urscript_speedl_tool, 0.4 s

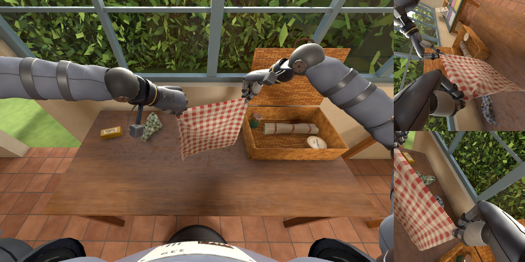R 193 376 452, -3 100 3, -59 -4 80, 0, tips 17 44 124, 23 54 127, 5 47 125, -12 47 121, -27 49 109. L -71 376 376, -5 87 48, -99 0 -11, 0, tips 13 -41 125, 21 -49 125, 4 -48 126, -12 -47 122, -27 -49 109. Base. Head 0 52. Camera 798, 0 79 62, 100 0 0

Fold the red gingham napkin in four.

speedl(in_tool([-0.019, 0.076, 0.003, -0.03, -0.10, -0.47]), a=5) # right
rq_move(255) # right
set_thumb([0.000, 0.000, 0.000]) # right
set_index([0.000, 0.000, 0.000]) # right
set_middle([0.000, 0.000, 0.000]) # right
set_ring([0.000, 0.000, 0.000]) # right
set_little([0.000, 0.000, 0.000]) # right
speedl(in_tool([0.095, -0.037, -0.053, 0.03, -0.09, 0.07]), a=5) # left
rq_move(254) # left
set_thumb([0.000, 0.000, 0.000]) # left
set_index([0.000, 0.000, 0.000]) # left
set_middle([0.000, 0.000, 0.000]) # left
set_ring([0.000, 0.000, 0.000]) # left
set_little([0.000, 0.000, 0.000]) # left
set_base([0.000, 0.000, 0.000])
set_head([0.00, 0.00])
